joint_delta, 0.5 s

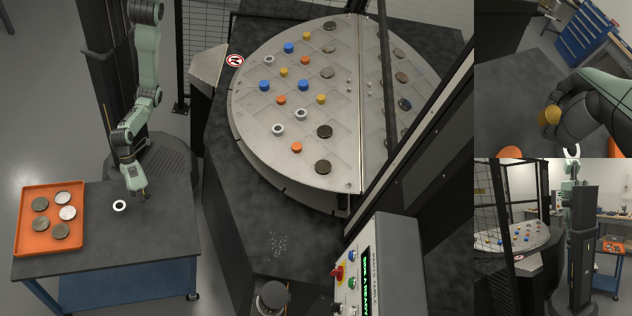R joints 77 3 110 21 -81 -32, 270 -452 804, 0 -1 -100, 74 -67 1, 30, tips 19 31 148, 32 80 150, 8 80 150, -13 50 69. Torso joints 624. Base. Camera 842 -1142 2292, -15 56 -81, 92 39 9

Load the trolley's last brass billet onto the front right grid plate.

R380476595513453545485t504536487i497481494m499482493r500502498 B500500500
